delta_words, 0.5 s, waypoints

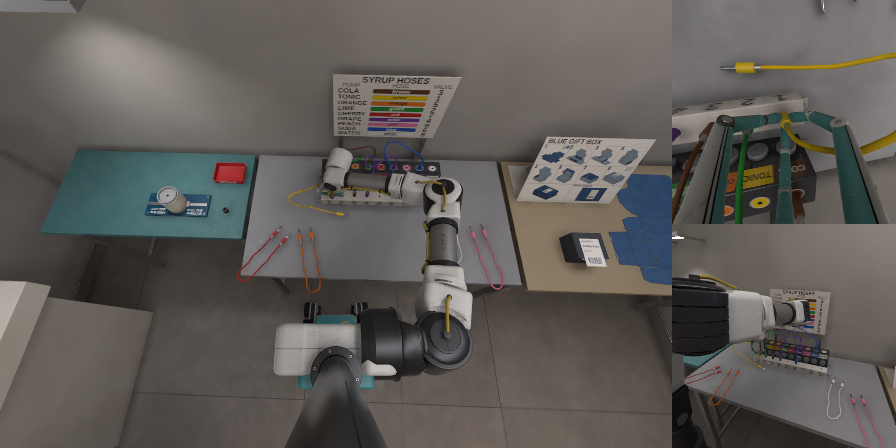R -32 1105 594, -14 98 12, -78 -18 59, 8, tips 0 -9 198, 9 8 199, -8 7 198. Base. Head 0 68. Camera 1169, 0 93 37, 100 0 0

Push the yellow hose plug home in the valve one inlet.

R down 2 near 1 tipaway 0 close 8t500505498i493496498m506496498 B500500500
